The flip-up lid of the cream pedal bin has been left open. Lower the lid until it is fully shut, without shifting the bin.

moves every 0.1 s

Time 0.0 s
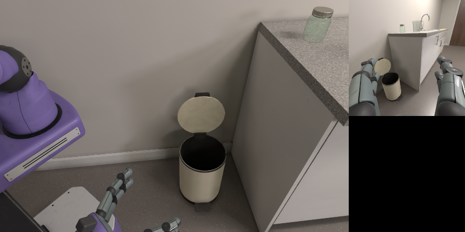C543 R485615308571509569569503428126t518426647i518574647m482574647r482426647e408539295

hold
R501501505500500501500t500506500i500494500m500494500r500506500
R503503513500500502500t500512500i500489500m500489500r500511500
R507505526499500504500t500511500i500489500m500489500r500511500
R512508541498500507500t500509499i500489499m500489499r500510499
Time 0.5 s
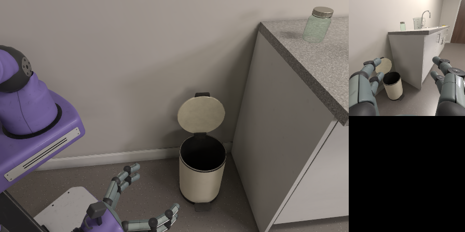C543 R487617317571513569569505428108t518438647i518562647m482562647r482438647e410537296

R515510551498500509500t500506500i500489500m500489500r500511500
R515512554498501510500t500505500i500489500m500489500r500511500
R515512554498501510500t500505500i500488500m500488500r500512500
R515512555498501510500t500507500i500489500m500489500r500511500
R515512555498501510500t500508500i500489500m500489500r500511500
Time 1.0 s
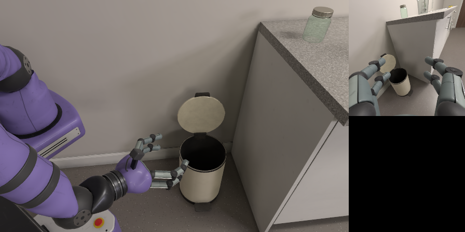C543 R495625347568528567566515427082t518448647i518545647m482545647r482454647e421530304

R515513555498501510500t500508500i500488500m500488500r500512500e523497512
R515513555498501509500t500509500i500488500m500488500r500512500
R515512555498501509500t500509500i500489500m500489500r500511500
R515513555498502510500t500509500i500495500m500495500r500505500
R515513555498502510500t500510500i500496500m500496500r500504500
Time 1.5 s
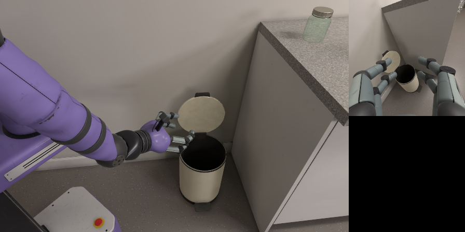C543 R503632378564542565561524424054t518461647i518532647m482532647r482468647e437530312

R515513555498502509500t500501499i500497499m500497499r500503499
R516514554497502509500t500510498i500482495m500482495r500518495e541501537
R516514555497503510500t500503500i500499500m500499500r500501500e541501543
R515514554497503509500t500504501i500503501m500503501r500497501e539500550
R515514554497503509500t500501501e535500554
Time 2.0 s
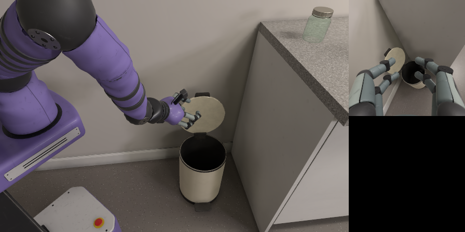C543 R511641408557556560553530421043t518468647i518527646m482527646r482473646e459531334

R516514554497503509500e530501557
R516515554497503509500i500502500m500502500e526499567
R515516554497504509500e520496579
R515515555497504509500e513496585
R515515555497504509500e505499584
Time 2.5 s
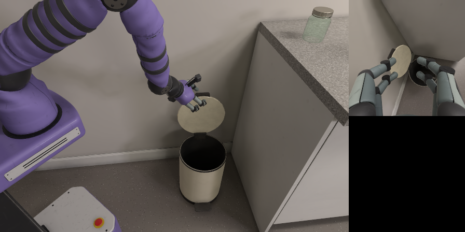C543 R519650438550568553542535416044t518470647i518530646m482530646r482471647e471531372

R516516554497504508500e499505579
R515517554497503508500e495511573
R515518554497503509500e493516566
R515519554496504508500e493521557
R514519549496504507500e495525545
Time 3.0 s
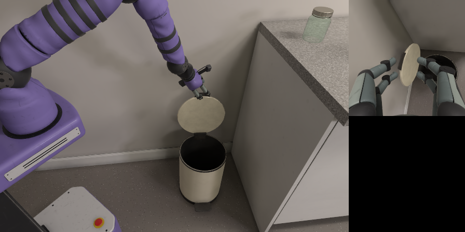C543 R527661468541579546531535412044t518470647i518530646m482530646r482471647e469538409

R512517543497504507500e499527532
R509513532498503505500
R506509520499502503500
R503505510499501501500
hold
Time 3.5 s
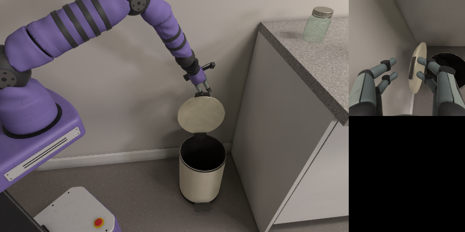C543 R530667481537583542525534409044t518470647i518530646m482530646r482471647e470549419

hold
hold
hold
R501506501t500503500i500497500m500497500r500503500
R502514501t500509500i500491500m500491500r500509500
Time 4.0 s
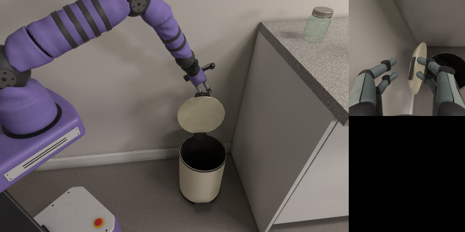C543 R531669481538583542525534409041t518471647i518529646m482529646r482472647e470550419

R502521500t500512500i500488500m500488500r500512500
R502523499t500512500i500488500m500488500r500512500
R501519499t500503499i500496499m500496499r500504499
R500511500t500506498i500491497m500491497r500510497
R499505500t500501500i500500501m500500501r500501500
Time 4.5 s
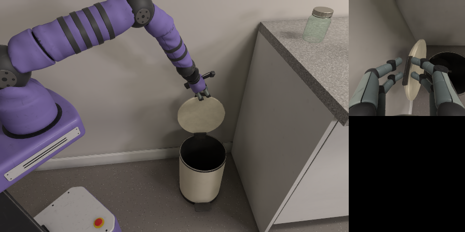C543 R531678481537583542525534409015t518484645i518515645m482515645r482486645e471559421

Rt500504499i500496499m500496499r500504499
Rt500505499i500493498m500493498r500507498
Rt500508497i500488495m500488495r500512496
hold
R500499499t500496502i500506503m500503502r500496502
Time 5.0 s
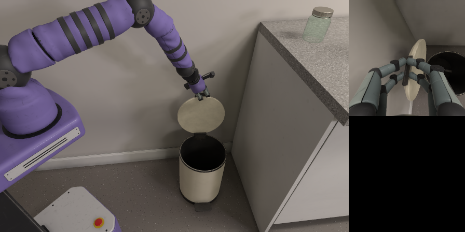C543 R531678481538583542525534409000t518492643i518507643m482511644r482489645e471559422

R501499494501501500500t500493503i500509505m500505503r500495502
R501499487502502500500i500510505r500495502
R501500475503504500500i500504501m500502501r500497501
R501502464504506500500i500500499
R501505455505507500500i500499499
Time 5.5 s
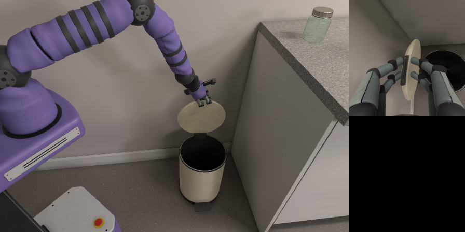C543 R532679468541581543519539410014t518485646i518515646m482515647r482482648e472556418

R501509450506508500500
R501514449506509500500r500502499
R501519449507510500500
R501522452507510500500r500503499
R501526454508510501500
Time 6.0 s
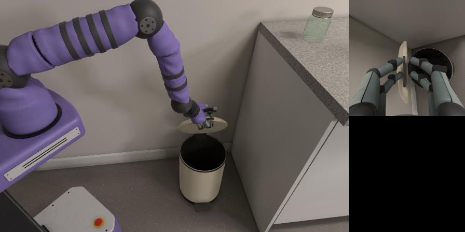C543 R533688441548575545502550414014t518485646i518515646m482515647r482484647e478560406

R501530457509510501500
R501534459509511501500
R500537462510512501500
R500540465511512501500
R499542469512512501500e502550463
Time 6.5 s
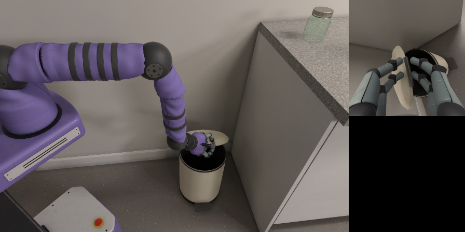C543 R534708419557567547483566427014t518485646i518515646m482516647r482485647e484581388

R499543474512513502500e497551464
R499543477512513503500
R499542482513513502500
R498540486513512502500m500499499
R498535490512510503500
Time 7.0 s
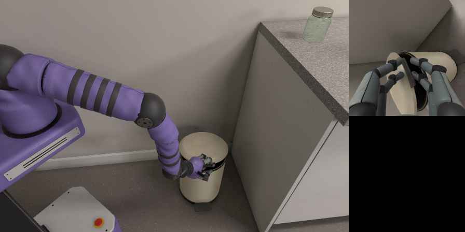C543 R534731409565559548464579451014t518485646i518515646m482516647r482485646e479610372

R498530493510509503500m500498499
R498526495509508502500
R499520497507506501500
R499515499505505501500
R500510499504503501500
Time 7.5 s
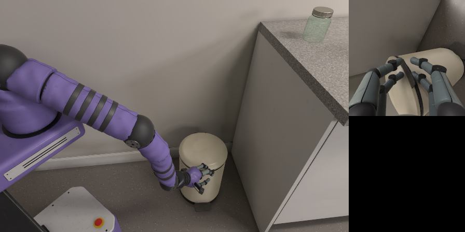C543 R533743407568555548456584467014t518485646i518515646m482515647r482485646e471628369

R500506499502502501500
hold
R500501500500500500500
Rm500501500
hold
R499500500t500497500i500503500m500504500r500497500
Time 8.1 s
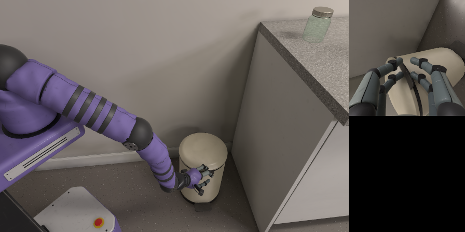C543 R534744407569554548456584469014t518485646i518515646m482515646r482485647e469630369

R498500498t500491500i500509500m500509500r500490500
R498499494t500486500i500514500m500514500r500483499
R497496487499500501500t500483500i500517500m500517500r500482500
R494493482499500502500t500485500i500516500m500516500r500485500
R493483479498500503500
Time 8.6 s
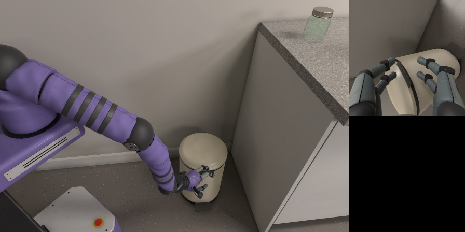C543 R532743402568556548454583468050t518466647i518532647m482532646r482466647e471627365

R493474480497500504500t500496500r500496500
R496464484496500506500
R497458489495500508500
R498459493495500508500
R499465496495499507500
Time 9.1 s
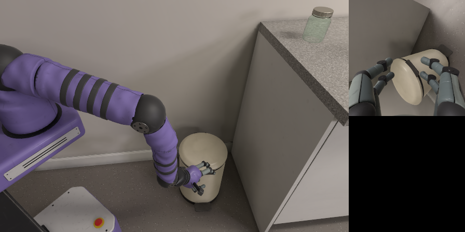C543 R529724394561567542445574462060t518462646i518538646m482538646r482462646e481600360

R500475498496499506500
R500485499498500504500
R500493500
hold
hold
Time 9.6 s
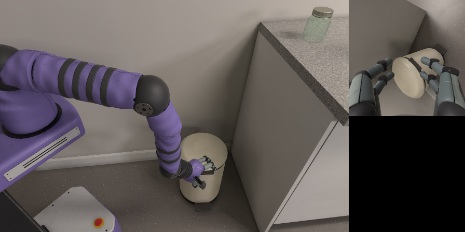C543 R529716393557572540441569459060t518462646i518538646m482538646r482462646e483589362

R500500500
hold
hold
hold
hold
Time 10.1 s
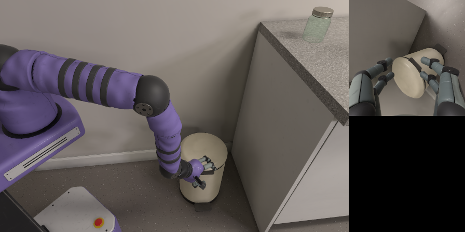C543 R529717393557572540441570459060t518462646i518538646m482538646r482462646e483589362

hold
hold
hold
hold
hold
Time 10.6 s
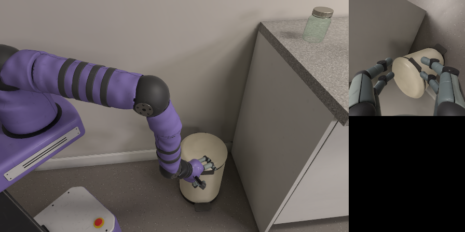C543 R529717393557572540441570459060t518462646i518538646m482538646r482462646e483589362

done
